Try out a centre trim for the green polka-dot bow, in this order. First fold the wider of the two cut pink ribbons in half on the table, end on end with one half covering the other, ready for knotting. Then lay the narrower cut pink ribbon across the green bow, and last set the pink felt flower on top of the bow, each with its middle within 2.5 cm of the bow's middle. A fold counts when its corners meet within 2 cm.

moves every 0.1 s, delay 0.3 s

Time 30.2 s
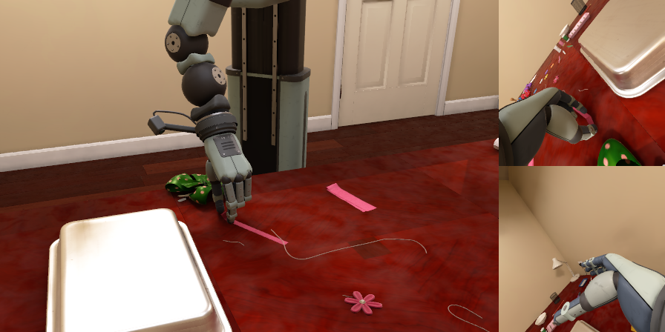C523 R429491459556506417418492443081t513490603i518589604m503590605r489590602e392445543 L489596429500600499453501588014t512479604i513442606m506463562r491466555e498486462

Li501506500
L501503501t501494500i501507500
Lt501493499i501507499
Lt501492499i501507499
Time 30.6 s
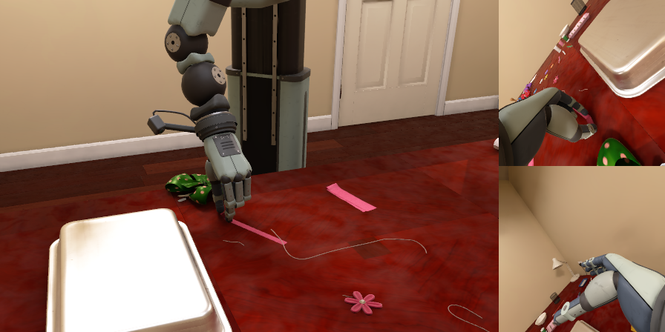C523 R429491459556506417418492443081t513490603i518589604m503590605r489590602e392445543 L489596429500600499453501588009t512477605i513448606m506463562r492466555e498486462

Lt501492499i501506499
Li500504499
Lt500493499i500504499
Lt500493499i500503499
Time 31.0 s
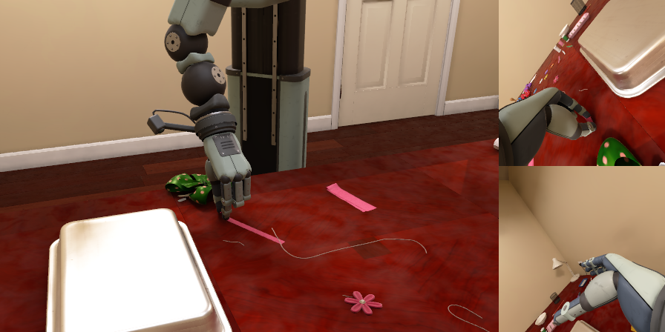C523 R429491459556506417418492443081t513490603i518589604m503590605r489590602e392445543 L489596430500600500453500588002t512475605i514456605m506463562r491466555e498486462

hold
Lt501493499
Lt501492499
Li501503499
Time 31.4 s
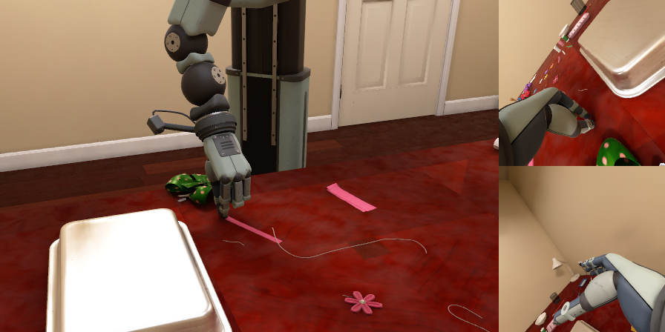C523 R429491459556506418418492443081t513490603i518589604m503590605r489590602e392445543 L489596429500600499453501588000t512470605i514458605m506463562r491466555e498486462

Lt501491499
Lt501490499
Li500502499
Lt501487496i501507498
Lt502479493i502515494m500500497r500500498
Lt502475490i503520491
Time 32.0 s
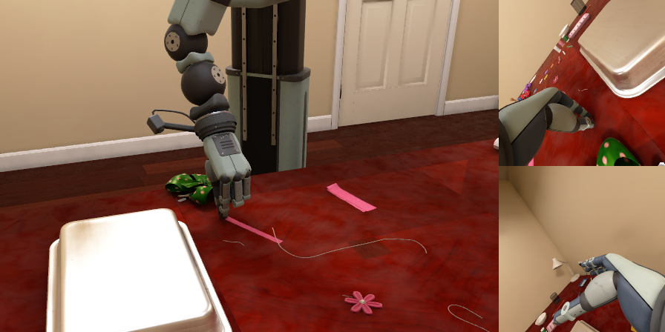C523 R429491459556506417418492443081t513490603i518589604m503590605r489590602e392445543 L489596429500600499453501588000t512469606i515457605m506463562r492466555e498486462

Lr500500497
Lt503475491m500500497
Lr500500498
Lm500500497r500500498
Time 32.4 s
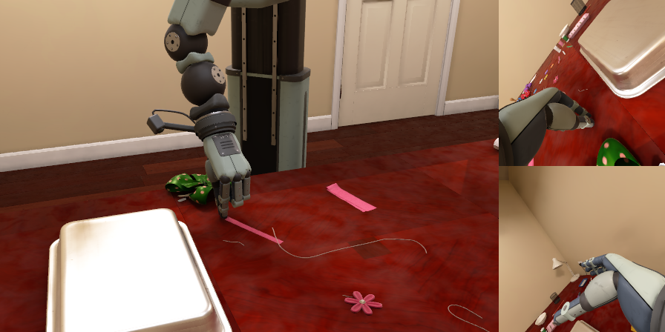C523 R429491459556506418418492443081t513490603i518589604m503590605r489590602e392445543 L489596429500600499453501588000t511467606i515458605m506463559r492466553e498486462

Lm500500497r500500498
Lt504476491r500500498
Lm500500498r500499498
Lm500499498r500499498
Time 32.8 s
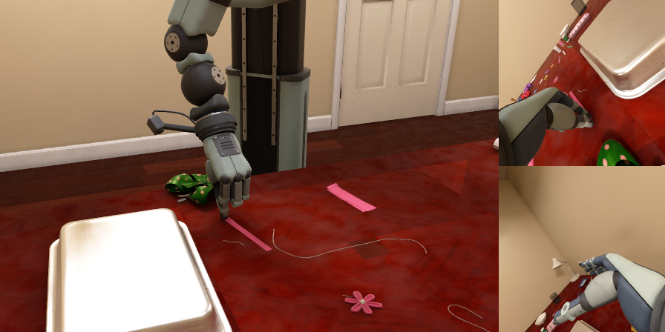C523 R429491459556506418418492443081t513490603i518589604m503590605r489590602e392445543 L489596429500600499453501588000t511467606i515458605m506463556r492466551e498486462

Lr500499498
hold
L502501501r500499499
L502496501
L502490501
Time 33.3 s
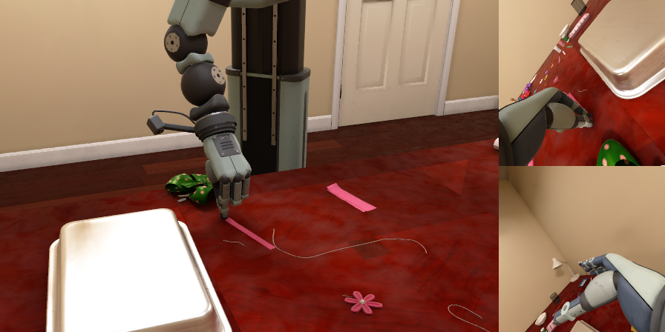C523 R429491459556506418418492443081t513490603i518589604m503590605r489590602e392445543 L489596429500600499453501588000t510467606i515458605m506462553r491465548e498486462

L502485500
L503481499
L504478499
L504481498
